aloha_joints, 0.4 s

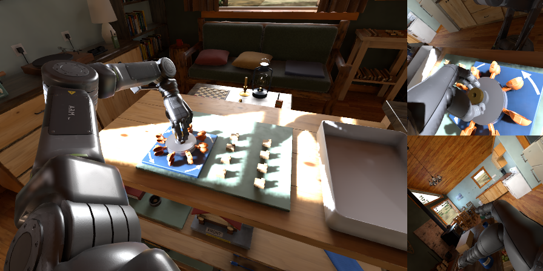R joints 30 132 23 130 -118 77 -21, 363 -353 601, 100 3 -9, 5 -97 23, 96, tips 15 -12 123, 21 106 124, 4 106 125, -13 107 122, -28 104 102. L joints -49 105 32 64 140 -94 -120, 353 547 91, -1 1 -100, 17 99 1, 35, tips 15 -23 124, 24 -72 125, 6 -73 126, -10 -43 56, -22 -42 51. Torso joints 273. Base. Head 49 38. Camera 75 66 533, 49 59 -64, 75 -66 -4
[-0.861, 1.838, 0.564, 1.118, 2.439, -1.642, -2.103, 0.36, 0.015, -0.023, 0.124, 0.024, -0.072, 0.125, 0.006, -0.073, 0.126, -0.010, -0.043, 0.056, -0.022, -0.042, 0.051, 0.520, 2.311, 0.409, 2.268, -2.058, 1.346, -0.361, 1.00, 0.015, -0.012, 0.123, 0.021, 0.106, 0.124, 0.004, 0.106, 0.125, -0.013, 0.107, 0.122, -0.028, 0.104, 0.102, 0.273, 0.000, 0.000, 0.000, 0.849, 0.657]

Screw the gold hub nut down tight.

[-0.516, 1.390, 0.684, 1.449, 1.993, -1.400, -1.168, 0.35, 0.015, -0.022, 0.124, 0.024, -0.072, 0.126, 0.006, -0.071, 0.125, -0.010, -0.043, 0.055, -0.022, -0.042, 0.051, 0.519, 2.312, 0.409, 2.267, -2.058, 1.346, -0.361, 1.00, 0.015, -0.012, 0.123, 0.021, 0.106, 0.124, 0.004, 0.106, 0.125, -0.013, 0.107, 0.122, -0.028, 0.104, 0.102, 0.273, 0.000, 0.000, 0.000, 0.847, 0.657]
